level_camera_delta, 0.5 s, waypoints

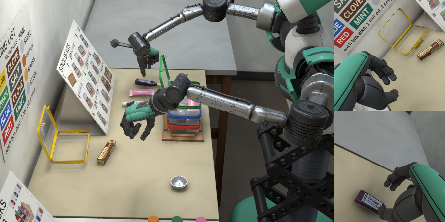R -73 1004 1891, 4 99 14, 26 -14 95, 38, tips 15 20 124, 24 74 125, 7 74 126, -10 40 66, -21 39 59. L -71 870 1242, -9 100 4, 94 10 -32, 15, tips 15 -32 124, 24 -62 125, 7 -62 125, -10 -40 66, -22 -39 59. Base. Camera 1075, 1 54 84, 100 -1 0

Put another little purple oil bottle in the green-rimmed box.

R494539501500501501499t500500500i500501500m500500500r500500500l500500500 L500500500500500500501t500500500i500500500m500500500r500500500l500500500 B500500500
